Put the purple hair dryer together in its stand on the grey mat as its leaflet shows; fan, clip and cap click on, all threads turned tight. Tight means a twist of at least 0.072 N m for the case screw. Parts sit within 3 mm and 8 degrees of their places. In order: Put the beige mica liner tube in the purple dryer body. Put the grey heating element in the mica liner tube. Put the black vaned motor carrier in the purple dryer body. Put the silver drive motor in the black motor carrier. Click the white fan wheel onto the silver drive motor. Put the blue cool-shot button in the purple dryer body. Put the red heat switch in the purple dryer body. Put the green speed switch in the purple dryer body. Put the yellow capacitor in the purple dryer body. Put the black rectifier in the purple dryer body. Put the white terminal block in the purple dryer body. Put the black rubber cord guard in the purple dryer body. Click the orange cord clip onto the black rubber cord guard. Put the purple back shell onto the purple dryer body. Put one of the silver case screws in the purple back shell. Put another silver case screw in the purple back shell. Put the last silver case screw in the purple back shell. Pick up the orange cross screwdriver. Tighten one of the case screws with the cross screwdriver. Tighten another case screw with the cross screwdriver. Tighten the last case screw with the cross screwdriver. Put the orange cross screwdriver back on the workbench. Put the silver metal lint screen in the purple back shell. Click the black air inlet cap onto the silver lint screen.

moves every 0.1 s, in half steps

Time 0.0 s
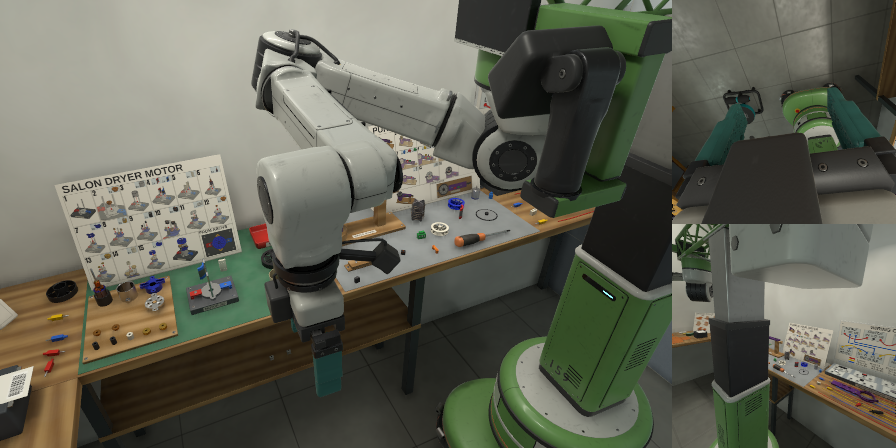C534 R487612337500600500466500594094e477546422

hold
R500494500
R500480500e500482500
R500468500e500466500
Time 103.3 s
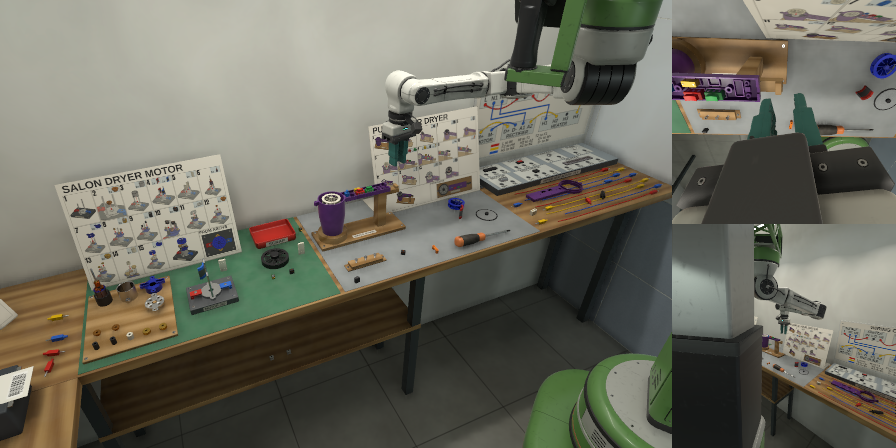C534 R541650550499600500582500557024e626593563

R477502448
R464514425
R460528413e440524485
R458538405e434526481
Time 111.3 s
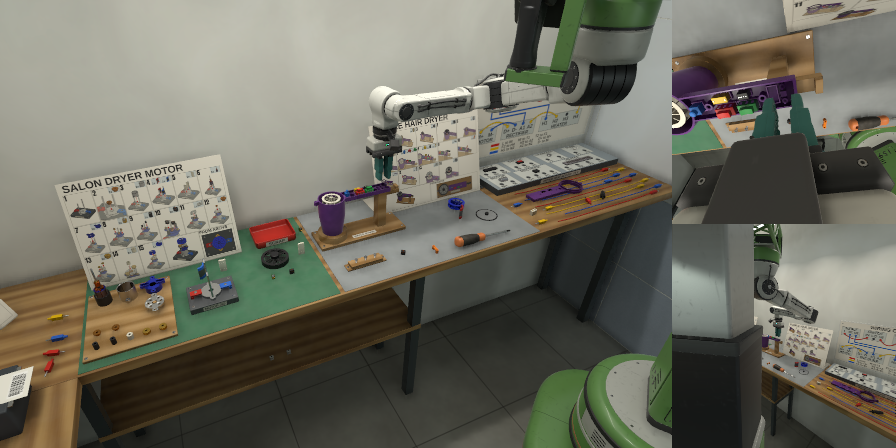C534 R532658543500600500592501539018e614602559

R614510512e614512506
R616514510e616512498
R614518510e616510492
R614518512e616506484
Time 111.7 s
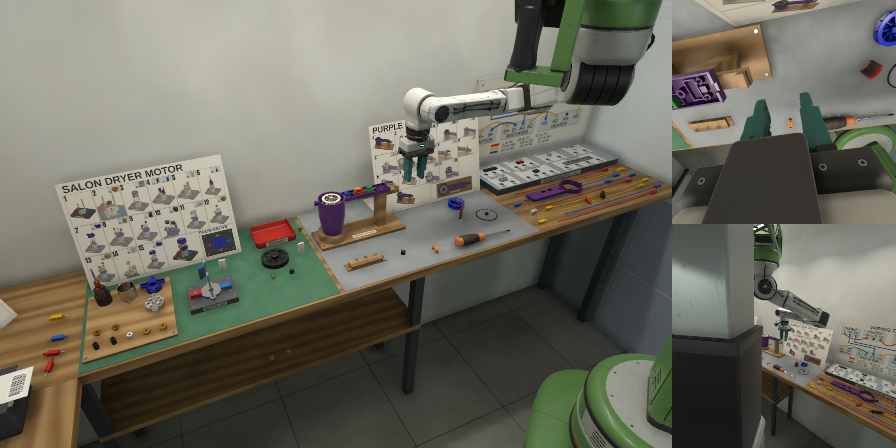C534 R556661545499600500592501540036e639604559

R614520512500498498500e616504476
R614522512e615500468
R612524512e613494462
R612524512
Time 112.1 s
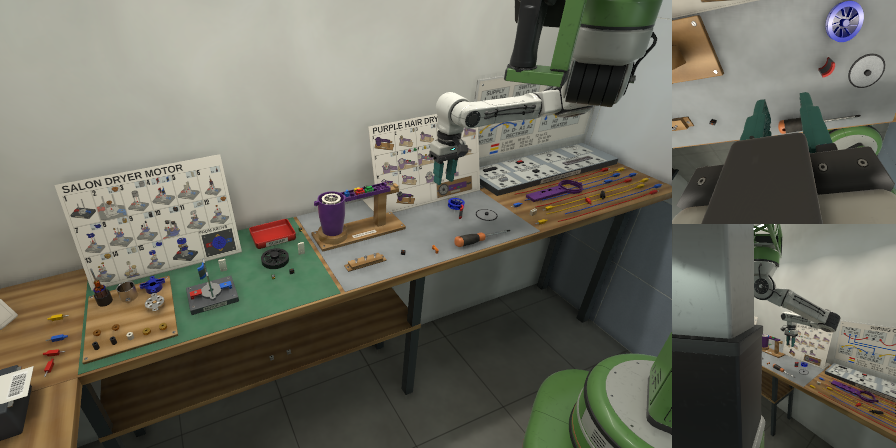C534 R580666548500600500592500540036e663604552

R612524512498498500500
R612526512
R612528512
R610528510
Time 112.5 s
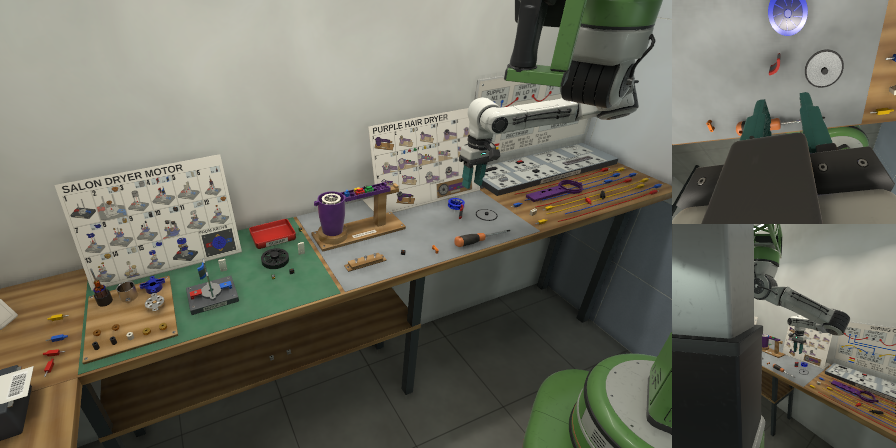C534 R604672551499600499591501541036e686601540

R610528512e583470434
R610530512500498498500e575466435
R612530512e567470431
R610532512e561472429
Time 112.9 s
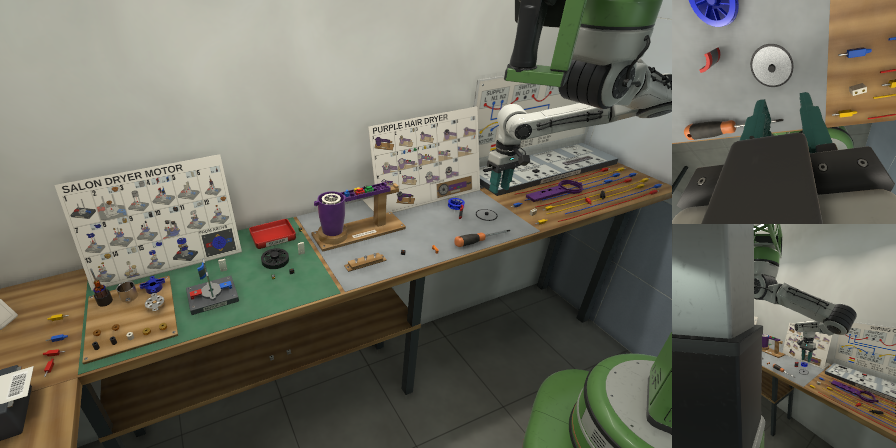C534 R627678553500600499591501542036e702595525

R610534512e553472433
R608536510502498500500e543474437
R606538510
R592536510
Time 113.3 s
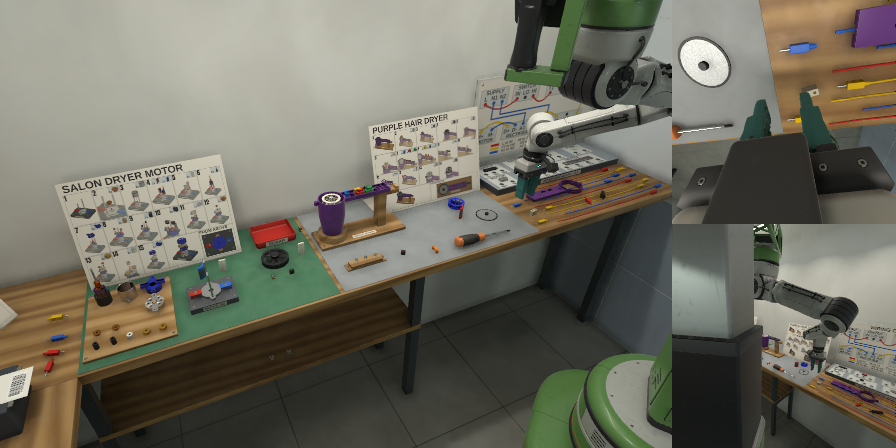C534 R650686556500600500590500543036e712590511

R568534507
R542524503
R518512502
hold
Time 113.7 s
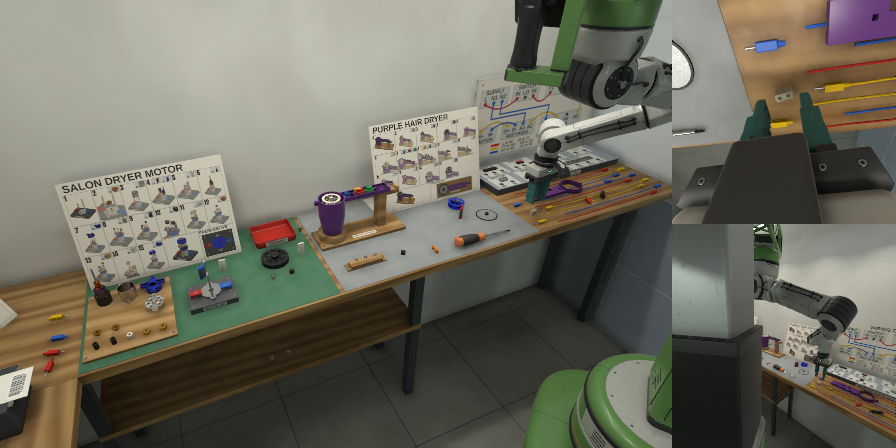C534 R657690556500600500590500543036e714590507

hold
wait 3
R498500500
hold
hold
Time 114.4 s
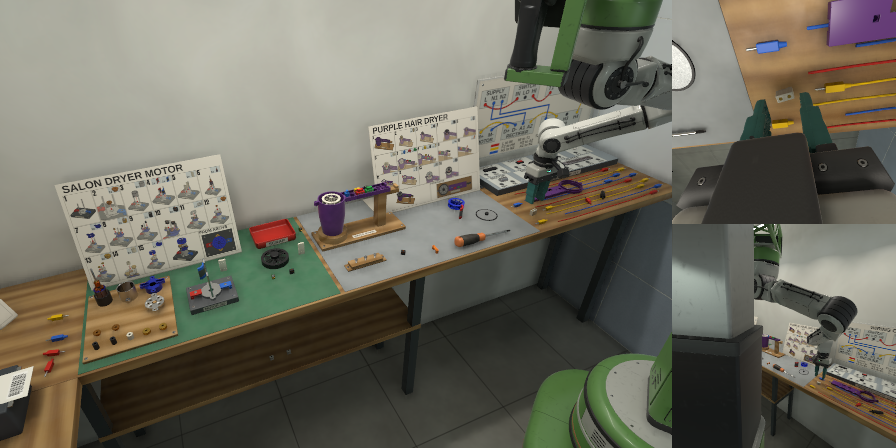C534 R657690556500600500590500543036e714590507

hold
R500514498498488500500
R500528496498478500500
R500534496500478500500
R502534496500484500500
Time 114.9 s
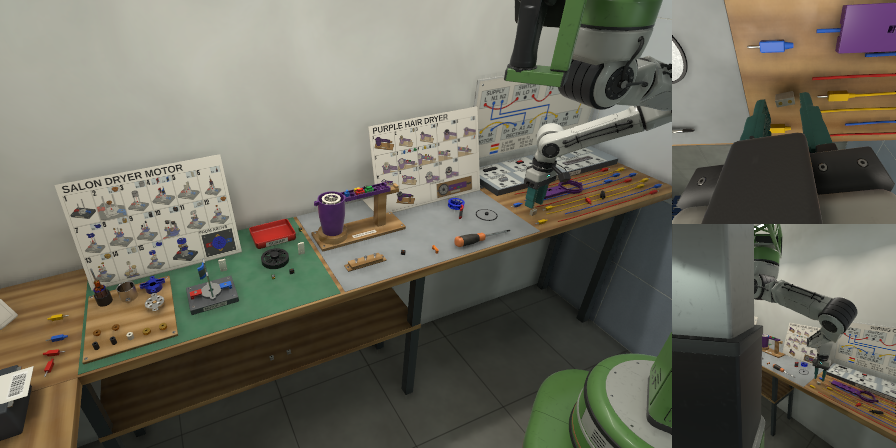C534 R657695556500600499585501553036e713591509

R500528498
R500520498
R500510500
hold
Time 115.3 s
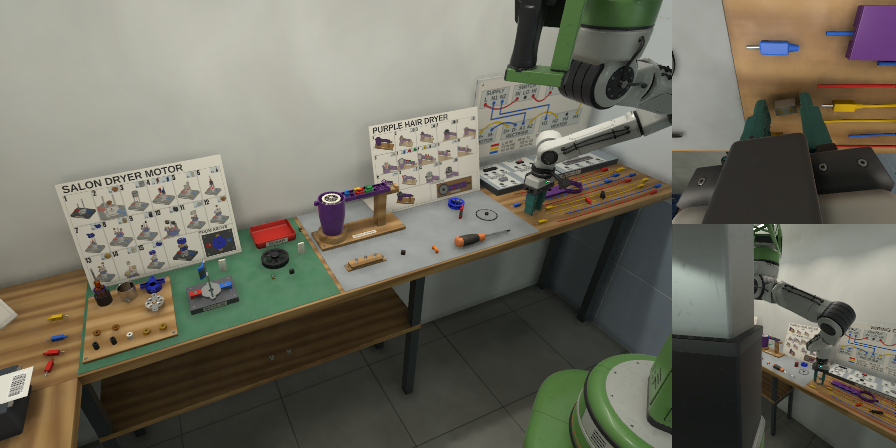C534 R657700555500600499583501556036e712594509

hold
R500500500502500500464
hold
hold
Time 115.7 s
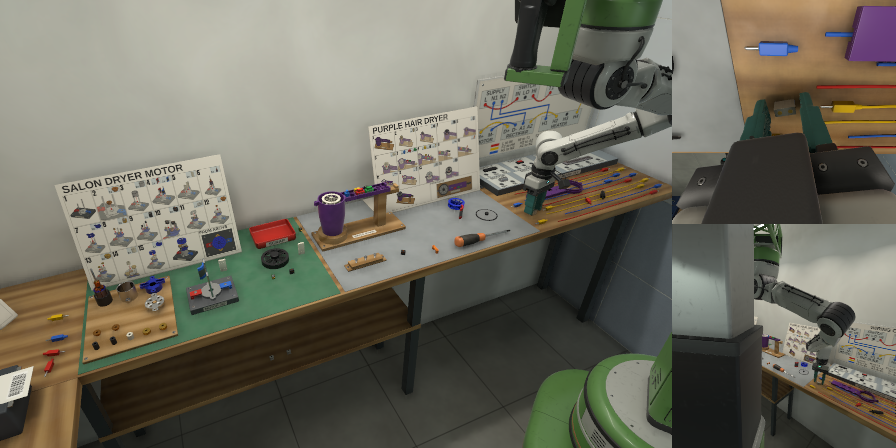C534 R657700556500600500583500556033e712594509

hold
hold
hold
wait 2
R496472500500494500500
